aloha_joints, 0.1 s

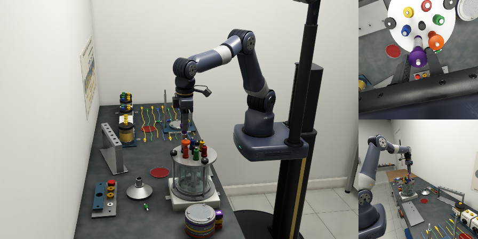R joints -37 39 55 0 86 37, 488 329 1166, 0 1 -100, 0 100 1, 32. Torso joints 582. Base. Camera 673 1534 1713, -12 -91 -39, -99 13 0
[-0.651, 0.672, 0.960, 0.006, 1.502, 0.650, 0.29, 0.582, 0.000, 0.000, 0.000]

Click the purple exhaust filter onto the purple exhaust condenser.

[-0.650, 0.675, 0.963, 0.006, 1.501, 0.649, 0.00, 0.582, 0.000, 0.000, 0.000]
